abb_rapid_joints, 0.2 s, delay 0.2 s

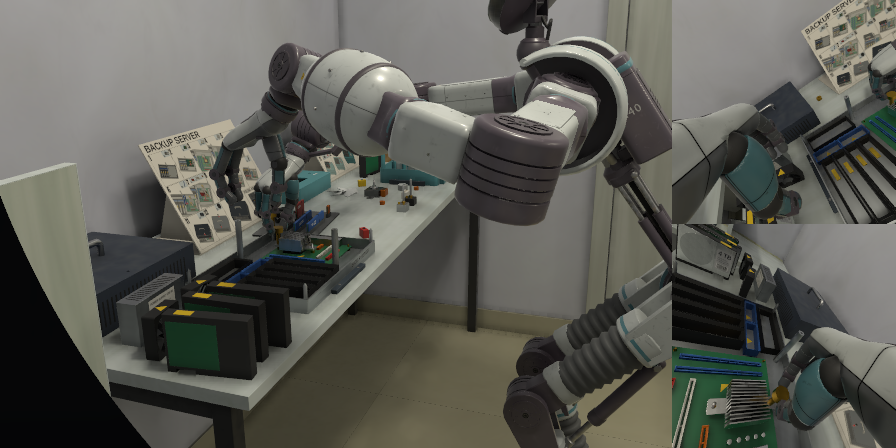R joints 115 26 -88 103 67 -52 21, 719 146 852, 5 3 -100, 50 86 6, 7, tips 17 38 153, 26 77 155, 9 55 87. L joints 144 93 -96 127 77 -71 35, 591 459 1016, 0 0 -100, -100 1 0, 63, tips 22 -17 153, 30 -99 154, 6 -100 154. Torso joints 337. Base. Camera -33 1528 1325, 38 -88 -29, -92 -39 -4
T_ROB_R: MoveAbsJ [114.8,26.5,-88.2,102.8,67.0,-51.9,21.1], vmax, fine, tool0;
T_ROB_R: g_MoveTo 7.4;
T_ROB_R: Set_thumb [16.5,38.4,152.9];
T_ROB_R: Set_index [25.7,77.0,154.8];
T_ROB_R: Set_middle [8.8,55.4,86.6];
T_ROB_L: MoveAbsJ [143.8,93.5,-96.1,126.5,76.8,-70.9,34.8], vmax, fine, tool0;
T_ROB_L: g_MoveTo 62.5;
T_ROB_L: Set_thumb [21.5,-16.5,153.1];
T_ROB_L: Set_index [30.2,-99.3,154.4];
T_ROB_L: Set_middle [5.7,-99.6,154.1];
Set_torso [337.4];
Set_base [0.0,0.0,0.0];

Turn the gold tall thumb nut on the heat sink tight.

T_ROB_R: MoveAbsJ [114.8,26.4,-88.2,102.9,67.0,-51.9,21.2], vmax, fine, tool0;
T_ROB_R: g_MoveTo 15.5;
T_ROB_R: Set_thumb [19.7,32.9,152.9];
T_ROB_R: Set_index [24.8,82.2,155.0];
T_ROB_R: Set_middle [8.8,55.3,85.8];
T_ROB_L: Set_thumb [21.4,-16.6,153.1];
T_ROB_L: Set_index [30.6,-98.7,154.4];
T_ROB_L: Set_middle [5.7,-99.7,154.1];
Set_base [0.1,-0.1,0.0];
